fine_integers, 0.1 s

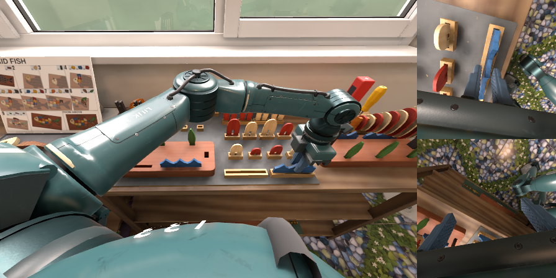R 312 -380 985, 1 0 -100, -94 35 -1, 110. L 466 -118 783, 0 -1 -100, -92 -39 0, 18. Base. Head 22 45. Camera 105 31 1173, 65 27 -71, 38 -93 0
31232,-38005,98516,-17912,25751,-77,11000,46574,-11828,78283,26178,-17286,48,1816,0,0,0,3893,7841

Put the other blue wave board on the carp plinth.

31208,-38039,98501,-17912,25751,-76,11000,46535,-11852,77487,26174,-17296,65,1816,-23,5,1,3890,7840
